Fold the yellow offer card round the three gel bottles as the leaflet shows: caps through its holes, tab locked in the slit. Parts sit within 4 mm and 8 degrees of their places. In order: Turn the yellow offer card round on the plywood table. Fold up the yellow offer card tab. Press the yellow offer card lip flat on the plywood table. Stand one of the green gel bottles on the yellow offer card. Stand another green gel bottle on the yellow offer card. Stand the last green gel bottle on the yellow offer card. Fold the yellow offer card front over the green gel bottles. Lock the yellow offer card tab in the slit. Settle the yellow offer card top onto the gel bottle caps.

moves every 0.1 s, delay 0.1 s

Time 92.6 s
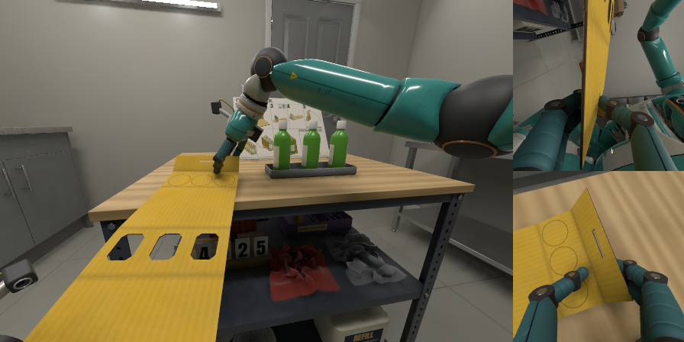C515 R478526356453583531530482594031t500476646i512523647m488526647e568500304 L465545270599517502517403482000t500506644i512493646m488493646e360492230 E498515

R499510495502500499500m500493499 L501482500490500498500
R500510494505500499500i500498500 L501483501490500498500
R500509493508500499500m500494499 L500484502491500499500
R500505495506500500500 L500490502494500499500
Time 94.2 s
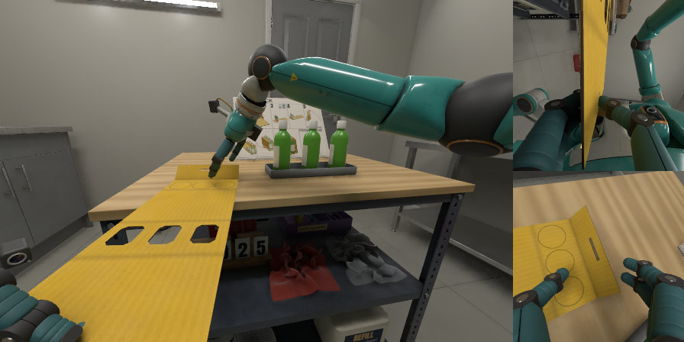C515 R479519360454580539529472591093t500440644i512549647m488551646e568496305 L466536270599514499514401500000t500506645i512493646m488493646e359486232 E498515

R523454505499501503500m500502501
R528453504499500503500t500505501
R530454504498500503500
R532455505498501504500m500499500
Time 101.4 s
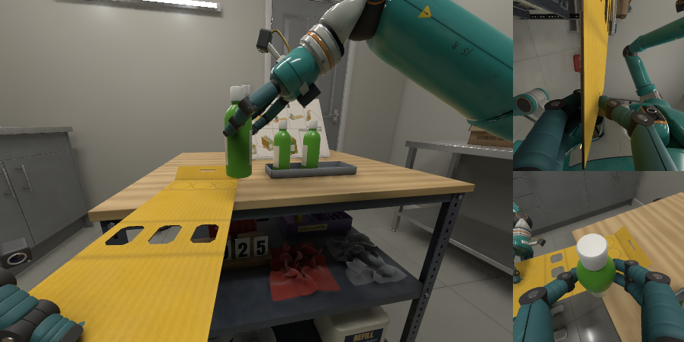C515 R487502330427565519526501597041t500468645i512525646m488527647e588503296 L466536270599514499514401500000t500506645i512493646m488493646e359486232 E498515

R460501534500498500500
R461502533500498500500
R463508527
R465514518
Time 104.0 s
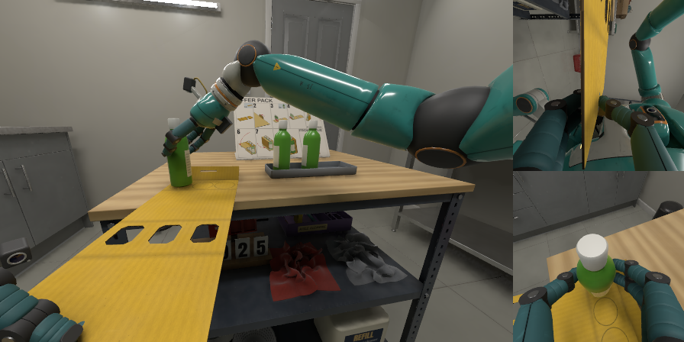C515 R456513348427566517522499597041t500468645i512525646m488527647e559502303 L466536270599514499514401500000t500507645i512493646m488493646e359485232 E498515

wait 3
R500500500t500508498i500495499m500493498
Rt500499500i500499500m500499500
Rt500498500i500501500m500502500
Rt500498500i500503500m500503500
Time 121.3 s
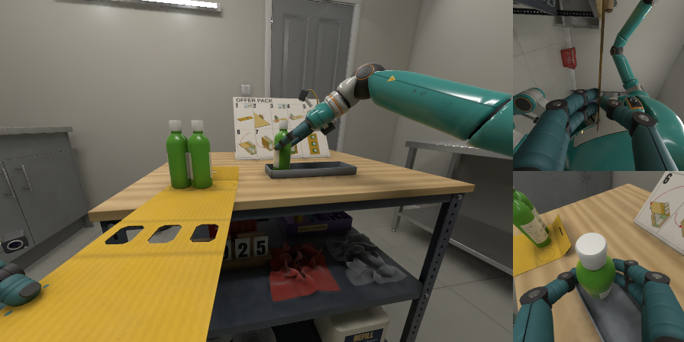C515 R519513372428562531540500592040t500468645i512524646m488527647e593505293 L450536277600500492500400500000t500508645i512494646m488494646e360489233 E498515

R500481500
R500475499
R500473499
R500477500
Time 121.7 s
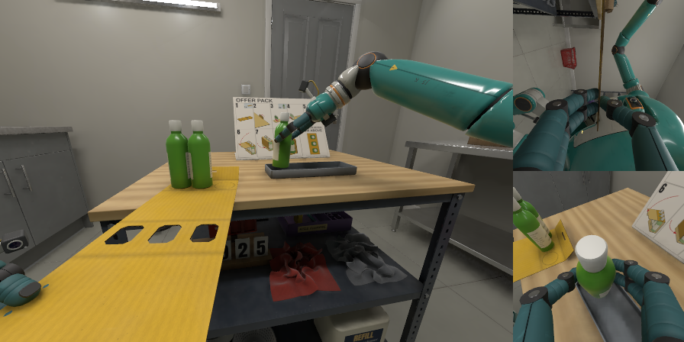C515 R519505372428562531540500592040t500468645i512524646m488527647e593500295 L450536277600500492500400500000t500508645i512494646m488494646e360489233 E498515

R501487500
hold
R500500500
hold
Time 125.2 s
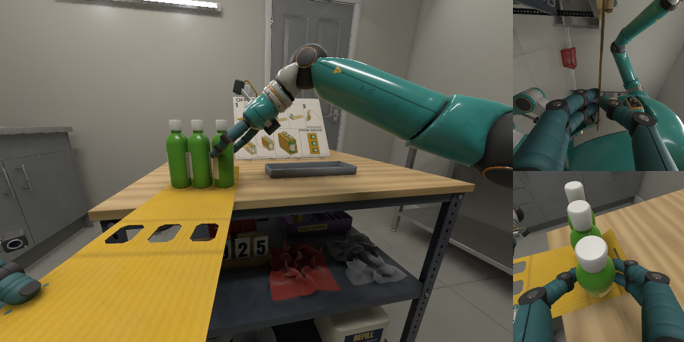C515 R481514348427566517523500597044t500466645i512526647m488529647e578507298 L450535278600500492500400500000t500508645i512494646m488494646e360488233 E498515

Rt500493500i500512500m500510500
Rt500492500i500512500m500510500
Rt500497500m500507500
hold
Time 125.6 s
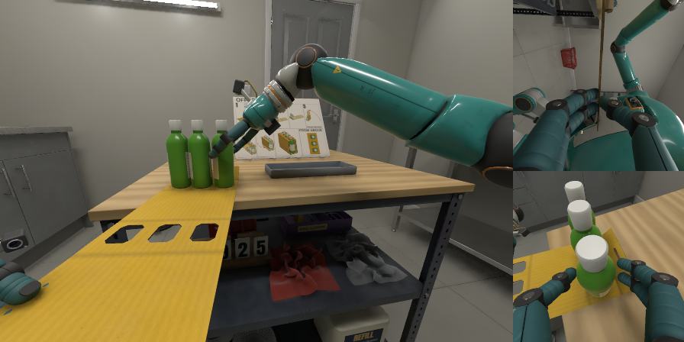C515 R481514348427566517523500597062t500459645i512537647m488538647e578507298 L450535278600500492500400500000t500508645i512494646m488494646e360488233 E498515

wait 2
R501499500
R507499500
R517497500
R525498504
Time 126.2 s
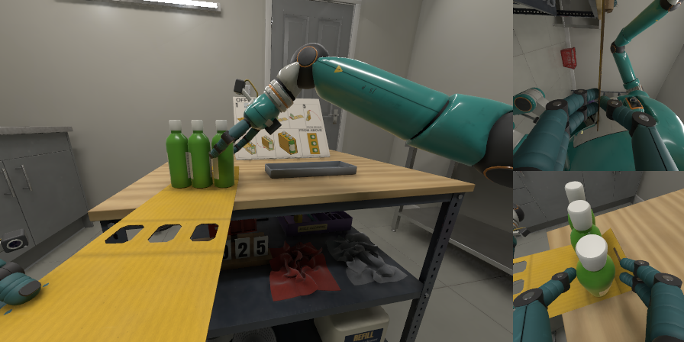C515 R483514348427567517523500597062t500460645i512539647m488539647e580507298 L450535277600500492500400500000t500508645i512494646m488494646e360488233 E498515

R530499511502498500500e517501493
R524504522505496501500
R511511535508494502500
R500517543510492503500
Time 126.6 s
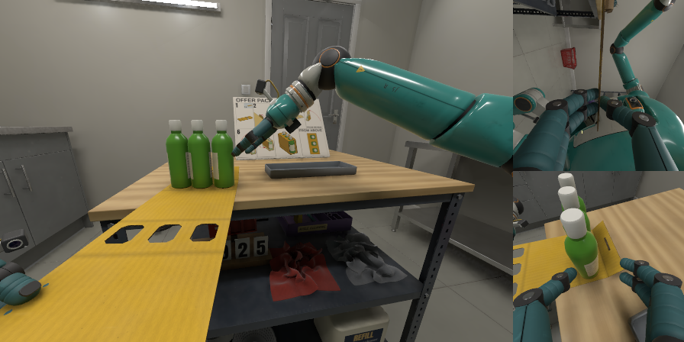C515 R494514355426565517519495598062t500460645i512539647m488539647e583507296 L450536278600500492500400499000t500508645i512494646m488494646e360489233 E498515

R497518546512491503500
R497518545512492502500
R495518544511493502500
R491517533508495502500 Li500512494m500512494
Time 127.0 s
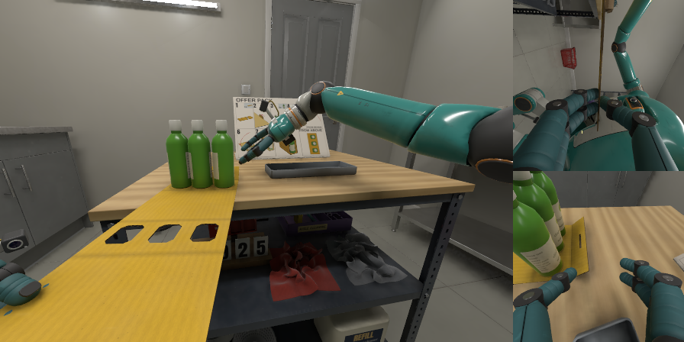C515 R493522375421559518507480598062t500460645i512539647m488539647e572503301 L450536277600500492500400500000t500508645i512494646m488494646e360489233 E498515

R486514516505497501500
R487509501
R494503491
R500499488499499501500
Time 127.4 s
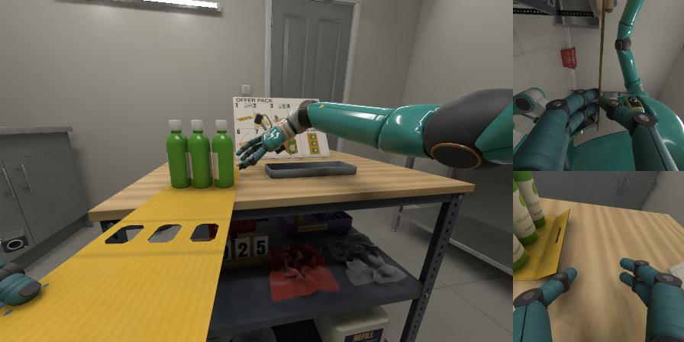C515 R488527380420557518503474597061t500460645i512539647m488539647e566503302 L450536277600500492500400500000t500508645i512494646m488495646e360489233 E498515

R501496487498498503500
R499495487498497505500
R499495486497496505500t500499501
R499496486496495506500t500498501
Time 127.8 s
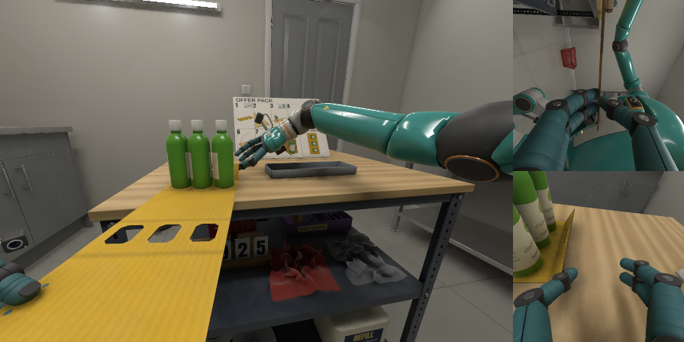C515 R488525375417553514501476597060t500461645i512539647m488539647e569506300 L450536277600500492500400500000t500508645i512494646m488495646e360489233 E498515

R499497486496494506500
R499498489497495505500t500497500
R500499494498498502500
R500500498
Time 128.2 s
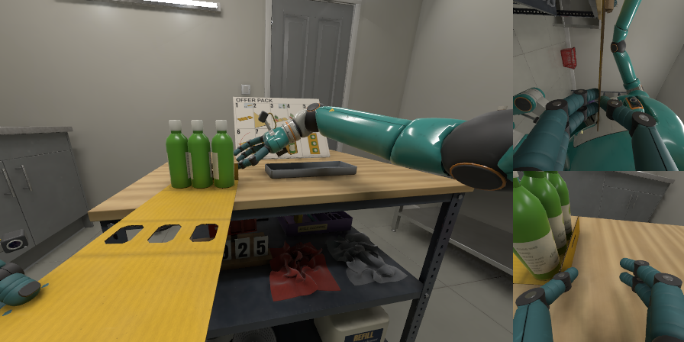C515 R488524370412548506496481598060t500461646i512539647m488539647e570508299 L450536277600500492500400500000t500508645i512494646m488495646e360488233 E498515

Rt500496500
hold
Lt500485493i500513494
R500500497 Lt500483491i500515492m500514492
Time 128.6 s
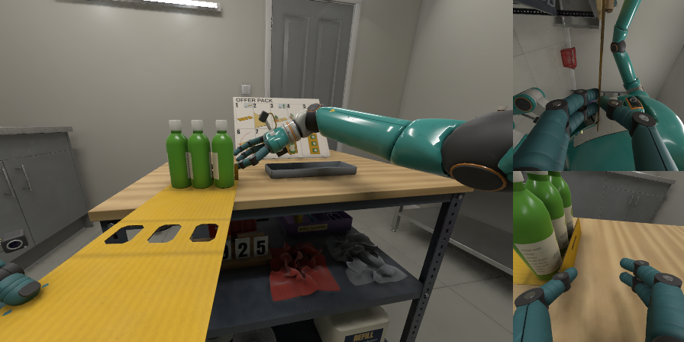C515 R488524369412548505496481598061t500460646i512539647m488539647e570508299 L450536277600500492500400500000t500508645i512494646m488495646e360489233 E498515

R500500494499500501500
R500500495 L500492500494500500500t500482491m500514493
R501500498 L500481501486500499500
R507500502 L501475502482500499500
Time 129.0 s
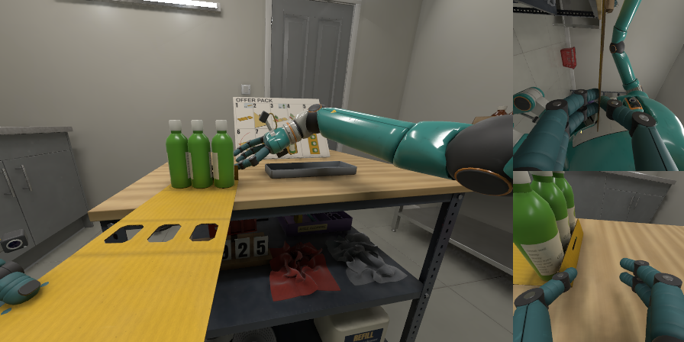C515 R488524368412547505496482598061t500460646i512539647m488539647e571509299 L450533277600500492500400506000t500508645i512495646m488495646e359485234 E498515

R515500506 L501474503481500499500
R521497504499500502500 L500474504482500499500
R522492499498501505500e512507493 L500475505482500499500
R520488491497503509500t500499500 L500476507481500499500
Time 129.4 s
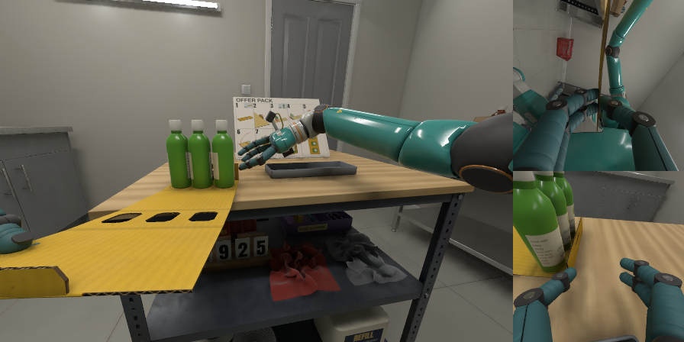C515 R494523369411545505496483598063t500458646i512539647m488539647e574510298 L450522279600497493500406533000t500508645i512495646m488494646e359476235 E498515

R518484484495505512500t500501500 L500476507481500499500
R517481480494505513500t500502500 L500477508482500499500
R517480479494504514500 L500477509482500499500
R516481479494504514500 L500478510481500499500
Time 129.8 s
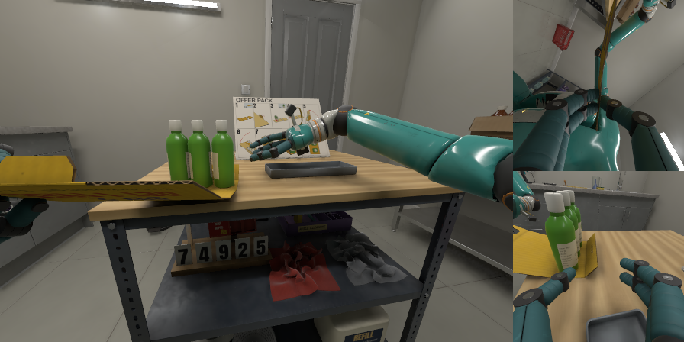C515 R502515362405530508505490599063t500459646i512539647m488539647e584518289 L450512282600495494499418557000t500508645i512495646m488494646e359469237 E498515

R516482479494505513500 L500479511481500499500
R513485483496504511500 L500480512482500498500
R510489488497502509500 L500480512482500499500
R505493493498501505500 L499481513481500499500
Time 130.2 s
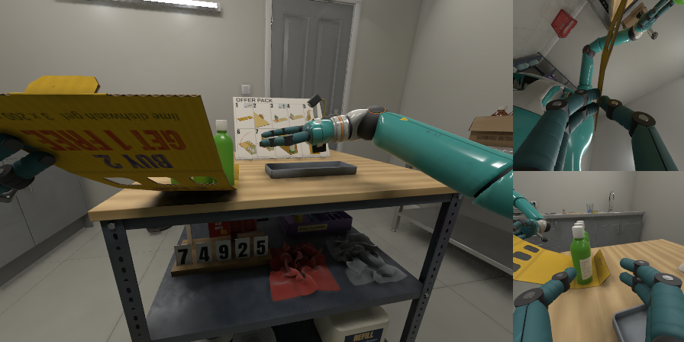C515 R508508354402514512512499599062t500459646i512539647m488539647e589525280 L450503287600492495498437578000t500508645i512495646m488494646e359464238 E498515

L499482514481499499500i500513494m500516492
L499482515481499499500
L499482516482500499500
L499483518481500499500
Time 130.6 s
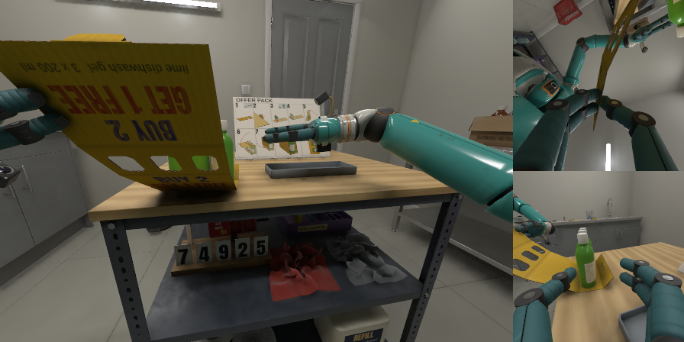C515 R508507353401511513513500599062t500459646i512539647m488539647e590525279 L450495294600491498498461592000t500508645i512496646m488493646e360462239 E498515

L499483519481500499500
L499483520481499499500
L499483522481499499500e502499508
L499484524481500499500
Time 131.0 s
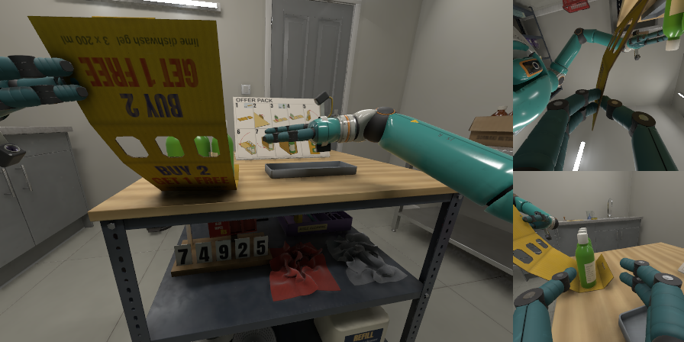C515 R508507353401511513513500599062t500459646i512539647m488539647e590526279 L450488302599490501497487599000t500508645i512496646m488493646e360462242 E498515

L499485525481500499500
L499487526481500499500
L499488527481499500500t500482490i500511494m500518491
L499489528481499500500
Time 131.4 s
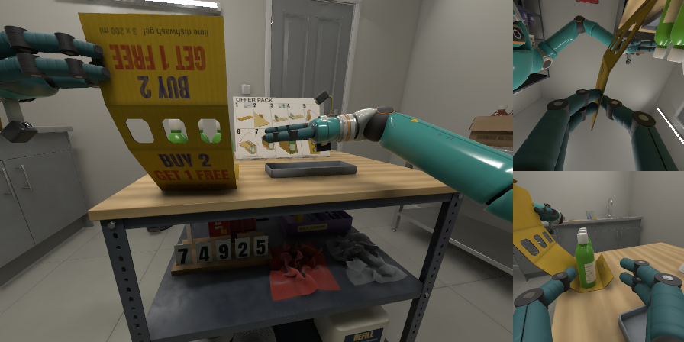C515 R508506353401511513513500599062t500459646i512539647m488539647e590525279 L449482314599489503498515599000t500508645i512496646m488493646e361466247 E498515

L499490528481500499500
L499492529480500499500
L499493529480499499500
L499495529481499499500
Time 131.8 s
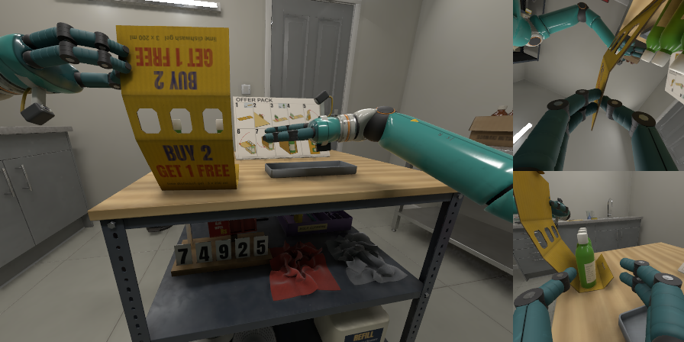C515 R508507353401512513513500599062t500459646i512539647m488539647e590525279 L449478326599490506498541591000t500508645i512497646m488493646e364470255 E498515

L499497530481500499500
L499499530481500499500
L499500530481500500500
L499502530481499500500
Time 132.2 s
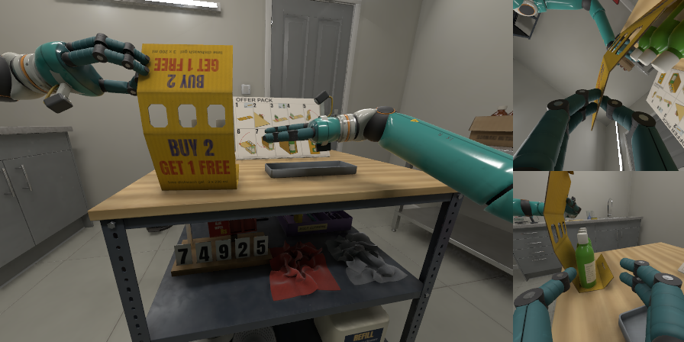C515 R508507353401512513513500599062t500459646i512539647m488539647e590525279 L449477339599492509499565576000t500508645i512497646m488493646e368473264 E498515

L499503530481499499500
L499506528481500499500i500510495e514500521
L499508527481500499500
L499509525481499500500
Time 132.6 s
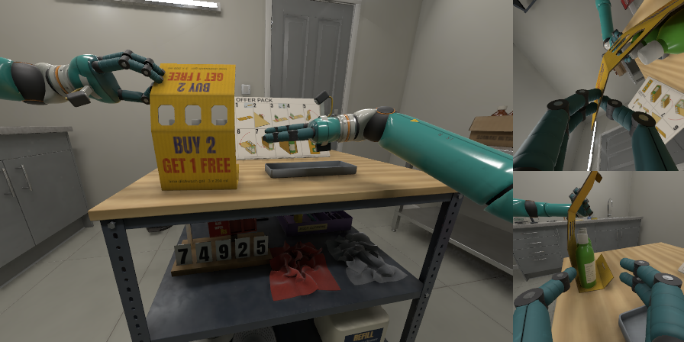C515 R508506353401511513513500599062t500459646i512539647m488539647e590525279 L448479351599494511499583556000t500508645i512496646m488493646e374474274 E498515

L499511524481499500500
L499512523481500499500
L499513521481500499500
L500509514487499500500
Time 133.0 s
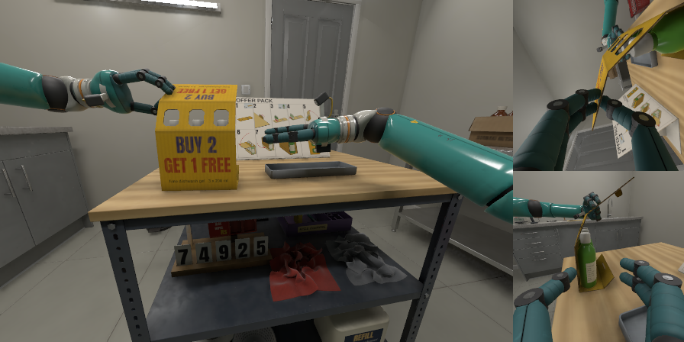C515 R508507353401511513513500599062t500459646i512539647m488539647e589526279 L448484362599496512500595531000t500508645i512496646m488493646e381477282 E498515

hold
L500500500499500500500
hold
hold
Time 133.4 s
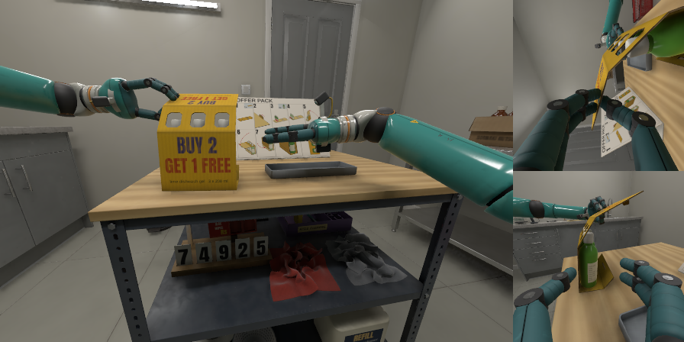C515 R508507353401511513513500599062t500459646i512539647m488539647e590526279 L448486364599497513500597523000t500508645i512496646m488493646e382477283 E498515

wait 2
L500501499498500500500
L500502498496500500500
L500503498496500500500
L500503498495500500500
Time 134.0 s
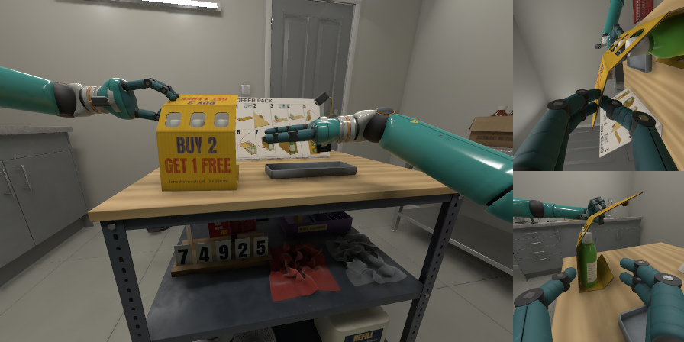C515 R508507353401511513513500599062t500459646i512539647m488539647e589526279 L448486363599498513500598520000t500508645i512496646m488493646e382477282 E498515

L500504499495500500500
L500504500495500500500
L500505500495500500500
L500504500495500500500
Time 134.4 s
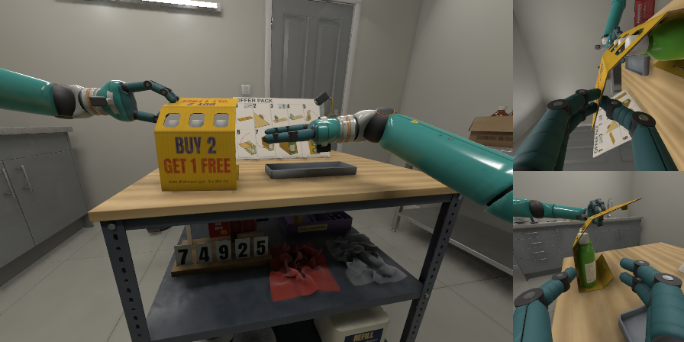C515 R508507353401511513513500599062t500459646i512539647m488539647e589526279 L448488363599499513500599513000t500508645i512496646m488493646e381477282 E498515

hold
hold
hold
Rt500492500i500509500m500509500 L500505502492500500500
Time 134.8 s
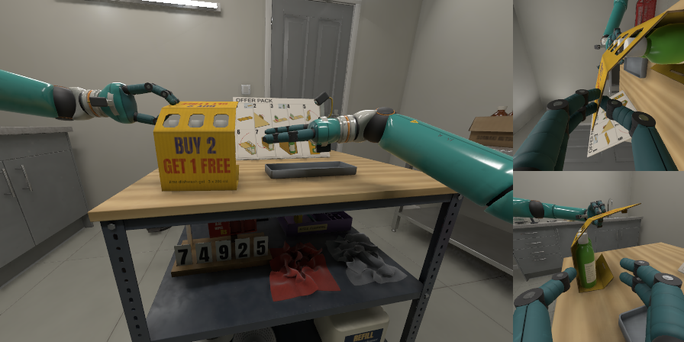C515 R508507353401511513513500599062t500459646i512539647m488539647e589526279 L448489363599499513500600510000t500508645i512496646m488493646e381477282 E498515

Rt500484500i500517500m500517500 L500510504485500499500
Rt500480500i500524500m500524500 L500513506482500499500
Rt500482500i500519500m500519500 L500514506482500500500
Rt500488499m500511499 L500515505482500500500
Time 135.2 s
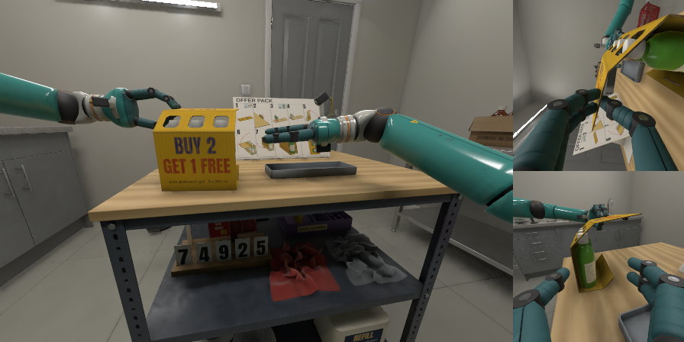C515 R508507353401511513513500599098t500443646i512558647m488558647e589526279 L448493365599501513500599489000t500508645i512496646m488493646e384478284 E498515

L500515505481500499500
L500514504481500499500
Rt500499500 L500514502482500500500i500509495m500519490
L500514501482500500500
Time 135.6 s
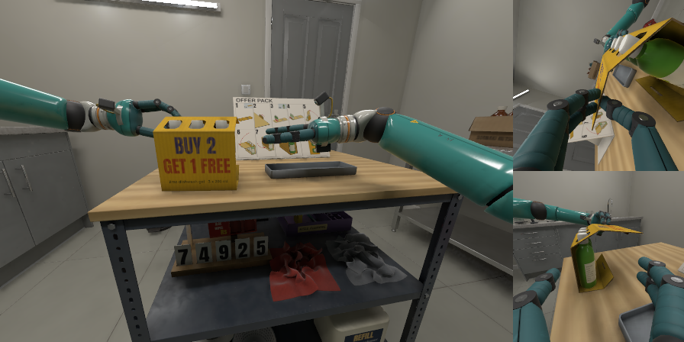C515 R508507353401511513513500599113t500434645i512565647m488565647e589526279 L448500367599504513501593463000t500508645i512496646m488493646e387479287 E498515

L500514500482500500500
L500513499482500500500
L500512499482500499500
L500512498482500499500
